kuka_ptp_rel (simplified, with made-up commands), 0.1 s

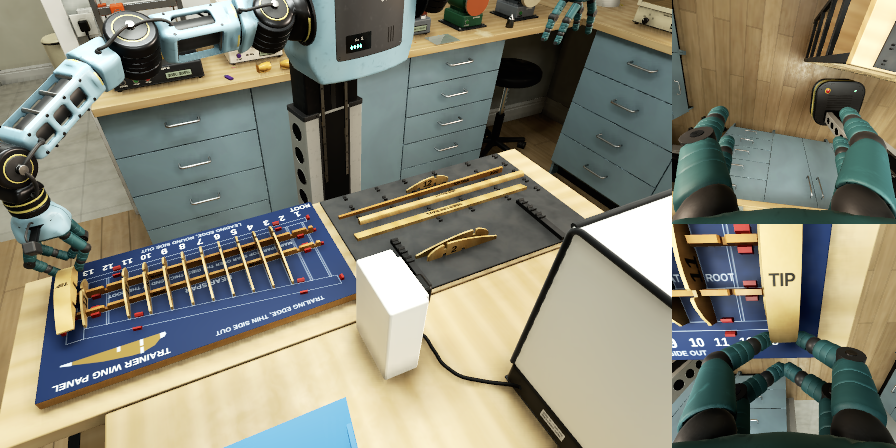R joints 49 98 -80 46 -65 73 -133, 203 -767 926, -4 0 -100, -20 -98 1, 19, tips 18 -18 129, 19 17 130, -19 5 125, -19 -5 126. L joints 57 115 -46 111 -73 97 -87, 303 505 1111, 0 0 -100, 0 -100 0, 112, tips 19 66 131, 19 -66 131, -19 -66 131, -19 66 131. Torso joints 731. Base. Camera 946 -637 1482, -64 40 -66, 55 83 -3

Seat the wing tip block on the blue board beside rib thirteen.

R: PTP_REL {A1 -0.16, A2 -0.23, A3 -0.33, A4 -0.19, A5 0.37, A6 -0.34, A7 -0.13}
R: GRIP(4.3)
